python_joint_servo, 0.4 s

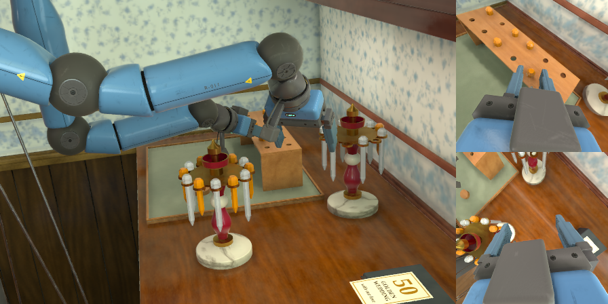R joints -30 56 42 28 -80 -58, 641 227 276, 2 54 -84, 100 -4 0, 94. L joints 40 -5 101 -35 -45 41, 404 604 147, 33 80 -50, 93 -38 0, 36. Torso joints 781. Base. Camera 897 -709 637, -38 85 -36, 92 38 -8
right.servo_j([-0.525, 0.983, 0.733, 0.483, -1.405, -1.013])
right.gripper.move(0.094)
left.servo_j([0.697, -0.083, 1.764, -0.608, -0.786, 0.716])
left.gripper.move(0.036)
torso.move(0.781)
base.move(0.000, 0.000, 0.000)

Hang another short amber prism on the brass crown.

left.servo_j([0.720, -0.044, 1.694, -0.605, -0.748, 0.714])
